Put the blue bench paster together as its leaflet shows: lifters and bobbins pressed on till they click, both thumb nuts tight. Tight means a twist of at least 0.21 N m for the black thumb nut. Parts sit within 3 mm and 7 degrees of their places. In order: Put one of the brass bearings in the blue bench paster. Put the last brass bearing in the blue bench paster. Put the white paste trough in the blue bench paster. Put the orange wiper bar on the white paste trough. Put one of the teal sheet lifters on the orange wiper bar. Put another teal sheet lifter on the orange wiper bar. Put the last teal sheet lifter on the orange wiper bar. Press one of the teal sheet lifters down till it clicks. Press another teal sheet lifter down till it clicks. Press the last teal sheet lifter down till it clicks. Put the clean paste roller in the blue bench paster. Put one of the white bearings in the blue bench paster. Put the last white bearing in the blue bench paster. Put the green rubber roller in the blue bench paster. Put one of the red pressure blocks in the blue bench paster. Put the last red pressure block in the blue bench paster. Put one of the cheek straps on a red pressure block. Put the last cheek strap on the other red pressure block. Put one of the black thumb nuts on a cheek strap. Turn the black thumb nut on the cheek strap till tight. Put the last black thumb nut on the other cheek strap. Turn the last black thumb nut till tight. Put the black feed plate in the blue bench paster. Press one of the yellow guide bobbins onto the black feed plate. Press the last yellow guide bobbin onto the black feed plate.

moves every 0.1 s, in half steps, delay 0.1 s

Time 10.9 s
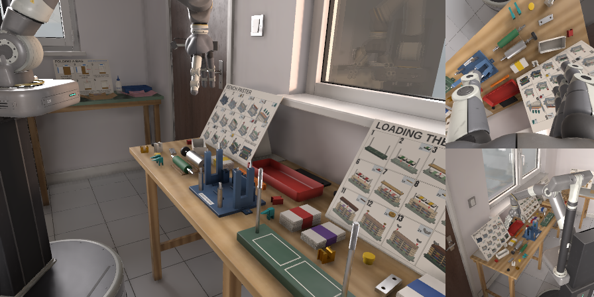C518 R479540541500600500513500599152t500408676i530590678m500590678r470590678e393430513

hold
B500500497
B500500489
B500500477
R501500496 B500500466
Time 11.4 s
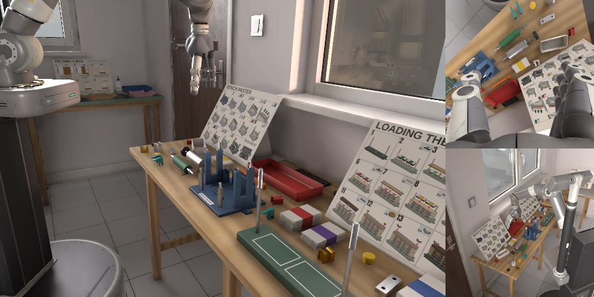C518 R480540538500600500515500599152t500408676i530590678m500590678r470590678e393430512

B500500456
B500500448
B500500440
R499500498 B500500433
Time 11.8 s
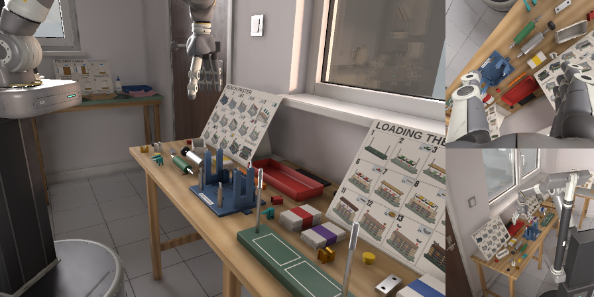C518 R482540515500600500530500596152t500408676i530590678m500590678r470590678e393430503

B500500428
B500500425
B500500424
B500500424
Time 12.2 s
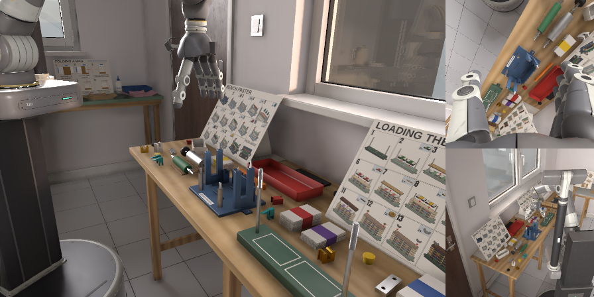C518 R480540479500600500550500586152t500408676i530590678m500590678r470590678e390430489

B500500425
B500500428
B500500434
B500500441
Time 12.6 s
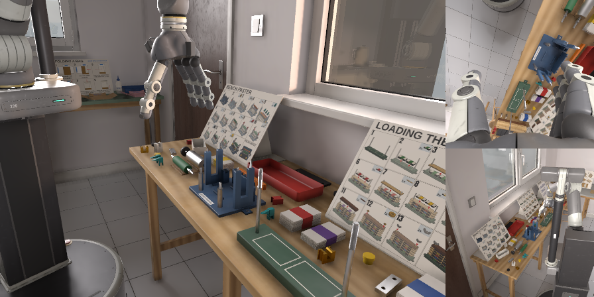C518 R469540444500600500569500573152t500408676i530590678m500590678r470590678e384430474

B500500448
B500500457
B500500467
R500500503 B500500478
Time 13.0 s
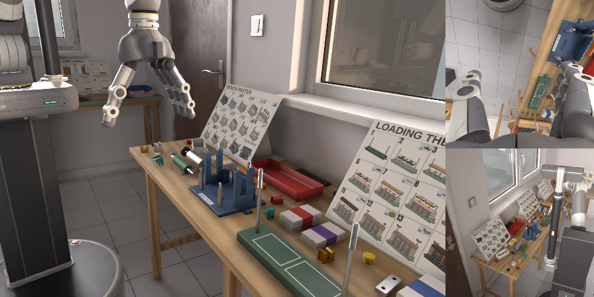C518 R458540423500600500579500562152t500408676i530590678m500590678r470590678e377430465

B500500489
R502498504 B503500497
B509500500
B518500500
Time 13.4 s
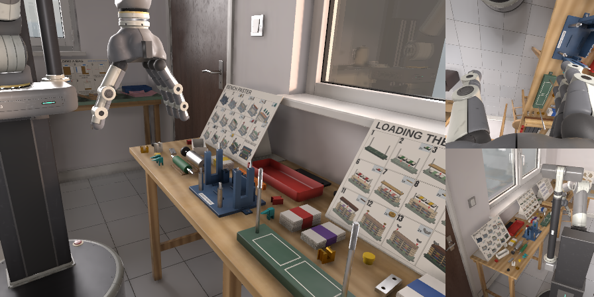C518 R456539420500600500581500559152t500408676i530590678m500590678r470590678e376430462

B527500500
B535500500
B543500500
B550500500
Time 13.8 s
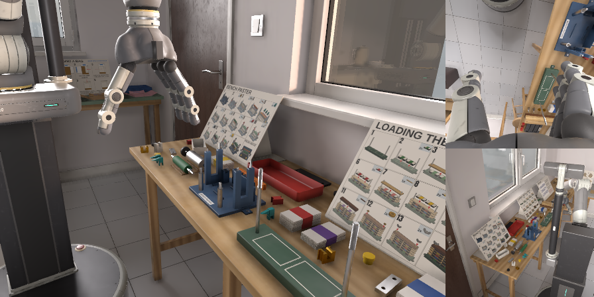C518 R463539409500600500581500559152t500408676i530590678m500590678r470590678e382430453

B555500499
B560500499
B564500499
R501502498 B566500499
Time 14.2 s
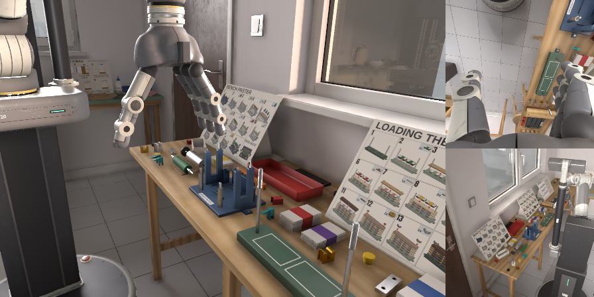C518 R478539388500600500581500559152t500408676i530590678m500590678r470590678e397430434

B568500498
B568500498
B567500499
B564500499
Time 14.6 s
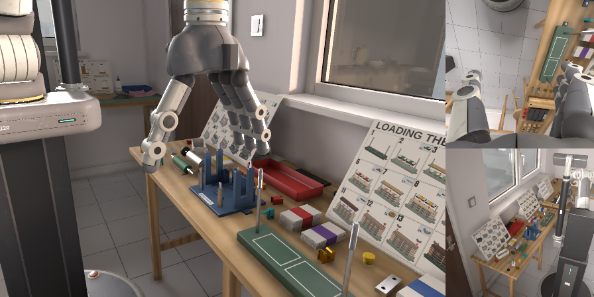C518 R496540362500600500581500559152t500408676i530590678m500590678r470590678e414430409

B561500499
B556500499
B550500499
B544500499
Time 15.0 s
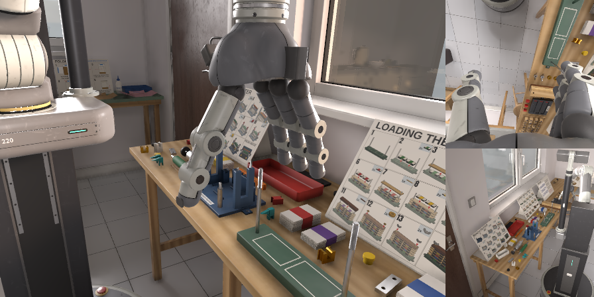C518 R511540341500600500581500558152t500408676i530590678m500590678r470590678e430430387

B536500499
B528500499
B520500500
B511500500
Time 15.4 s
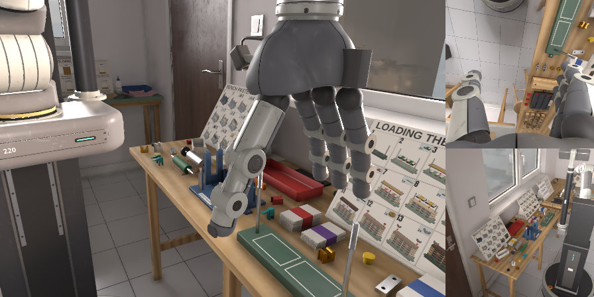C518 R520540327500600500581500558152t500408676i530590678m500590678r470590678e441430371

B503500502
B500500507
B501500515
B502500524
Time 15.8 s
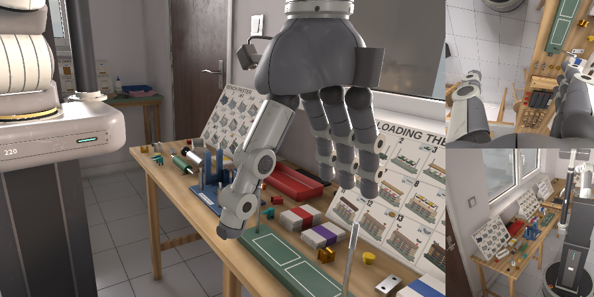C518 R522540330500600500580500560152t500408676i530590678m500590678r470590678e442430372

B502500533
R500498503 B502500541
B503500547
R501500501 B504500553
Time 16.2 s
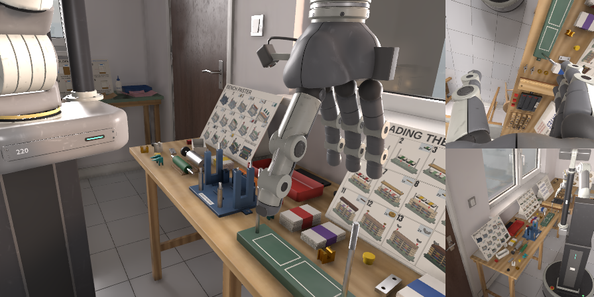C518 R531539343500600500574500568152t500408676i530590678m500590678r470590678e447430375

B505500560
B505500566
B505500570
B505500574
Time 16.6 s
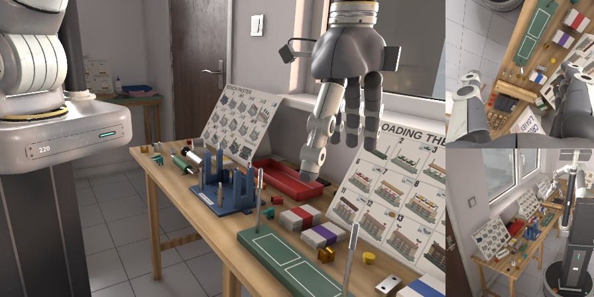C518 R544540369500600500559500581152t500408676i530590678m500590678r470590678e455430385

R500500500 B505500577
R499500503 B506500579
B506500580
B506500581
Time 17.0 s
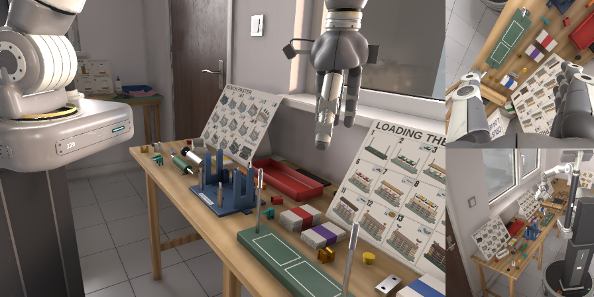C518 R553540411500600500535500594152t500408676i530590678m500590678r470590678e463430403

B506500580
B506500578
B506500576
B505500573
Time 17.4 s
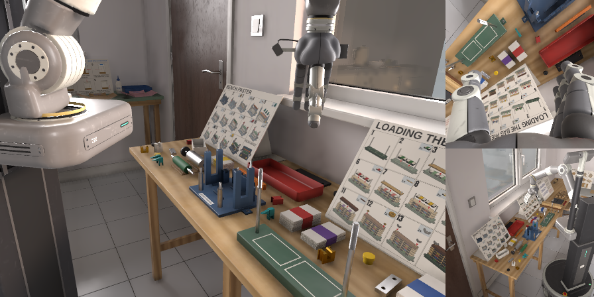C518 R552540444500600500515500599152t500408676i530590678m500590678r470590678e466430415

B505500569
B505500563
R502500498 B504500558
B504500552
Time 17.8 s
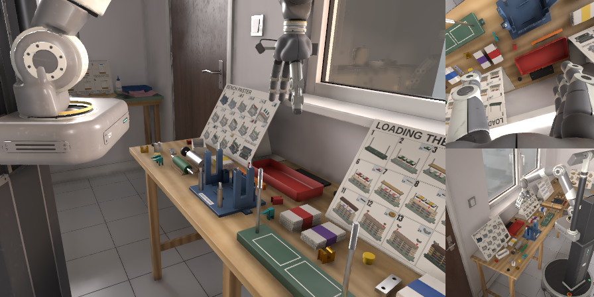C518 R545540475500600500494500600152t500408676i530590678m500590678r470590678e466430429

B504500545
R500500498 B503500537
B502500529
R500498498 B502500521
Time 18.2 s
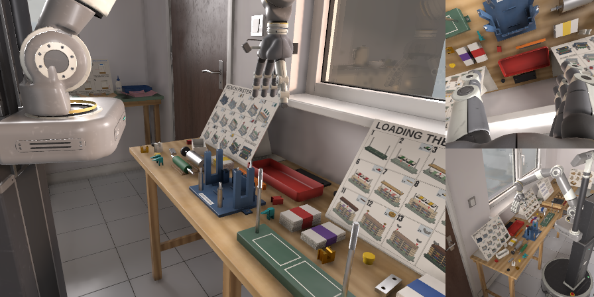C518 R537540493500600500481500598152t500408676i530590678m500590678r470590678e465430439

B501500512
R503500497
hold
hold
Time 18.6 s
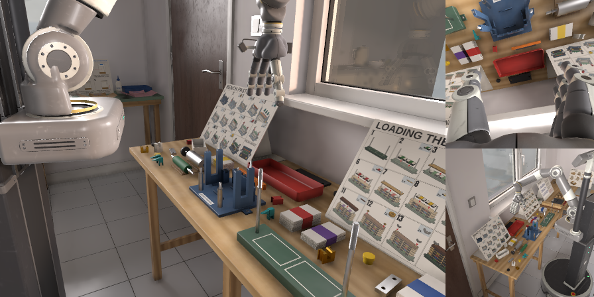C518 R535540497500600500478500597152t500408676i530590678m500590678r470590678e464430441

hold
hold
hold
Ri500503499r500503499
Ri500513494r500513494
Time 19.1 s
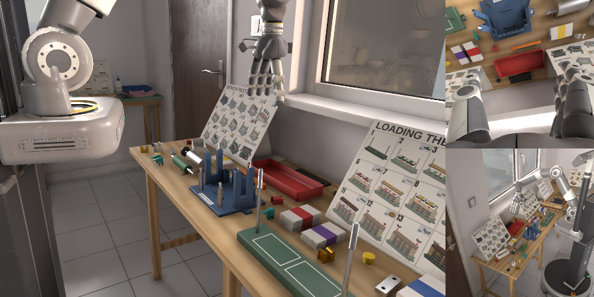C518 R535540497500600500478500598152t500408676i530590678m500590678r470590678e464430441

Ri500520490r500520490
Ri500528483r500528483
Ri500522485r500522485
Ri500512491r500512491
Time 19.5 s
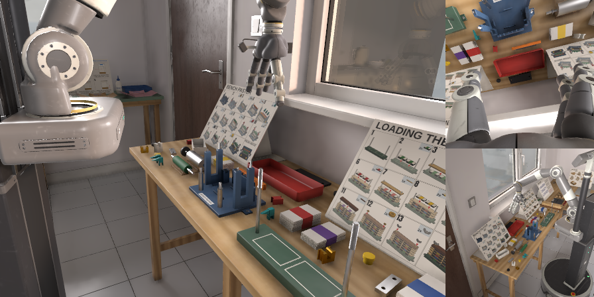C518 R535540497500600500478500598152t500407676i530618663m500590678r470618663e464430441

Ri500506494r500506494
hold
Rt500501500m500499500
R502502490t500509500m500491500
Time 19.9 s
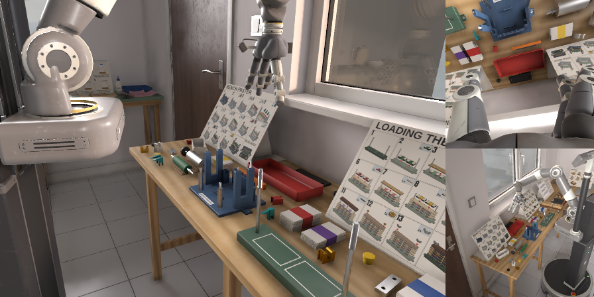C518 R535540497500600500478500598152t500407676i530620661m500590678r470620661e464430441

R505506477502500500500t500512500m500488500
R512520456504498501500t500511500m500489500
R517536432506496501500t500509499m500490499
R521546417508496502500t500507499m500489499
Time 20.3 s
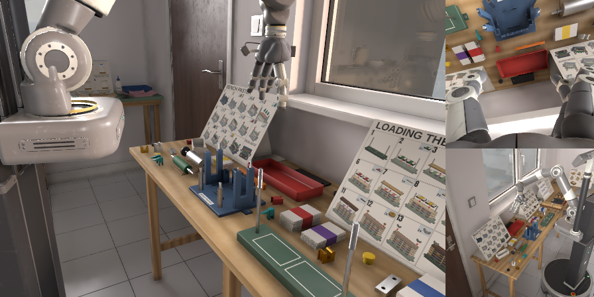C518 R537543490500600502477498597135t500419676i530619662m500577679r470619662e464430438

R520550410507496504500t500507500m500489500
R521552408507496504500t500506500m500488500
R522554411508496502500t500507500m500487500
R523554409508498502500t500508500m500488500
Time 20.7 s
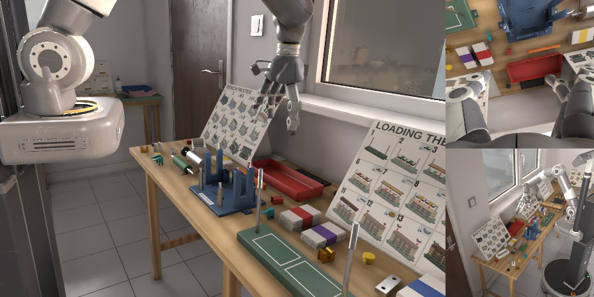C518 R542554470497600508474492596113t500427676i530619662m500563678r470619662e469430430

R523552409508498502500t500508500m500488500
R523552409506496501500t500509499m500488500
R522552411506496501500t500509500m500488500
R522552411508496502500t500510500m500488500
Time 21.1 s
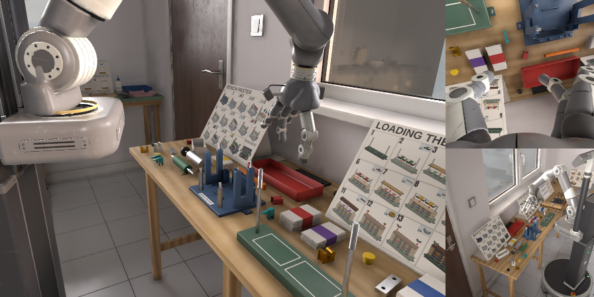C518 R547566450495599513471486595089t500436676i530619662m500548678r470619662e476434420

R522552411508496502500t500510500m500488500
R523554409508496502500t500510500m500488500
R523554409506496501500t500509500m500488500
R522552411506498501500t500511500m500488500
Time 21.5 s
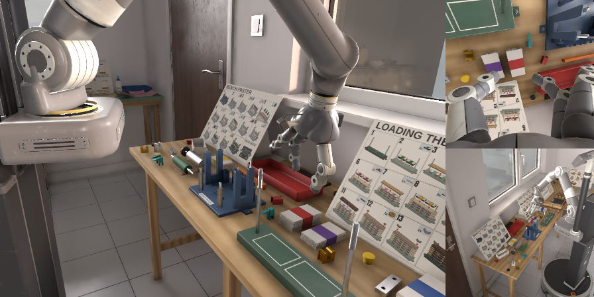C518 R552578430493598519468480593065t500447676i530619662m500534678r470619662e484442407

R522552411508498502500t500512500m500495500
R522552413508496502500t500512500m500495500
R521550417506496501500t500512500e524550450
R518544430504498499500t500512500m500498500e519546459
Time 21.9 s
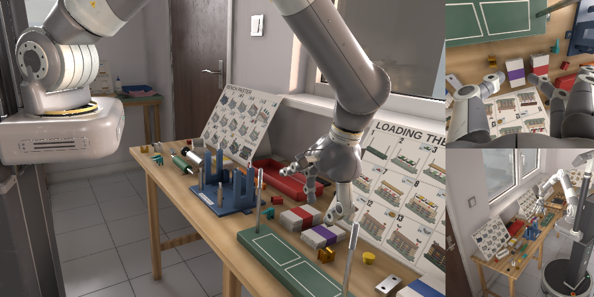C518 R556590410490596524466474590044t500459676i530619662m500526678r470619662e491453393

R513538443504498499500t500513500e514540464
R509530459t500503499i500505496m500495499r500505496
R505522479502500500500t500509497i500502498m500484494r500502498
R502512492t500503499i500505495m500497499r500505495
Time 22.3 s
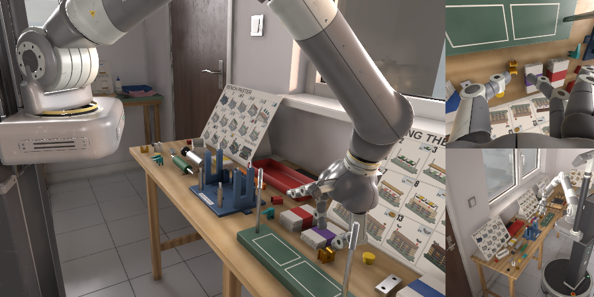C518 R559598399489596527465471589030t500469676i530620661m500522678r470620661e495463385

R500506498t500509498i500502498m500492497r500502498
Rt500501501m500510503
hold
hold
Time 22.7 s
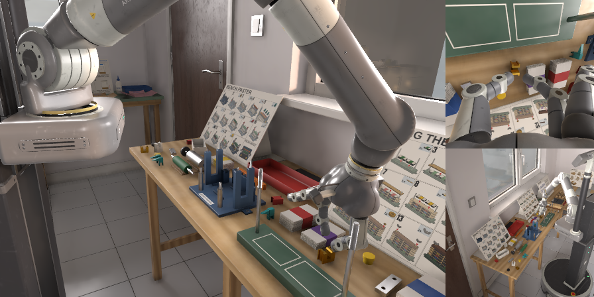C518 R559599398489596527465471589020t500475675i530619662m500518676r470619662e496465384

hold
R500502500
R498514500
R498526500498500500500
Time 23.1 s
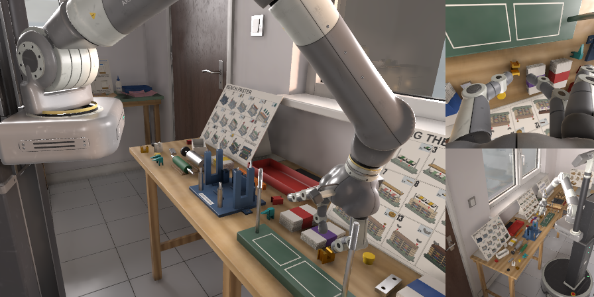C518 R559600398489596527465471589027t500474675i530619662m500524678r470619662e496465384

R498534498
R498536500
R498530500
R500520500t500503500i500506494m500497500r500506494
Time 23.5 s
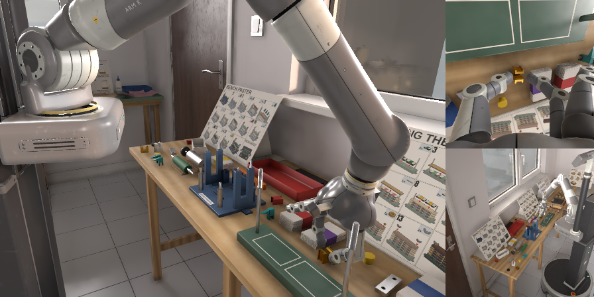C518 R559607398489596527465471589027t500474675i530619662m500524678r470619662e498469383

R500510500t500511500m500489500
hold
Rt500504499i500505496m500494498r500505496
Rt500508496i500502499m500486493r500502499
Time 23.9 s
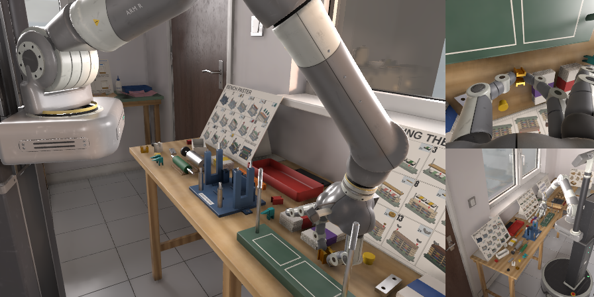C518 R559609398490596526465472589014t500481676i530619662m500518679r470619662e499471383

Rt500514493i500497502m500476488r500497502
R500498500t500516493i500492506m500476489r500492506
R500490500t500517493i500492506m500476490r500492506
R500482500i500492506r500492506
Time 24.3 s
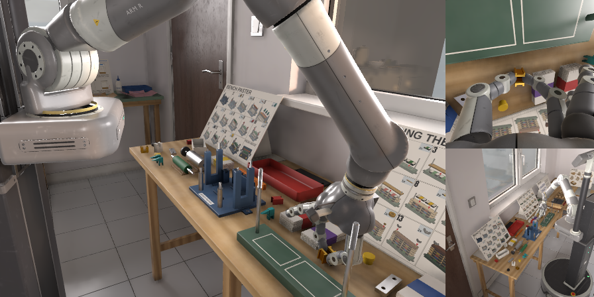C518 R559609398489596527465471589011t500481675i530616664m500515676r470616664e499471383

R500474500i500492505r500492505
R500470500t500517493i500492505r500492505
R500474500i500493504r500493504
R502482500i500492504r500492504
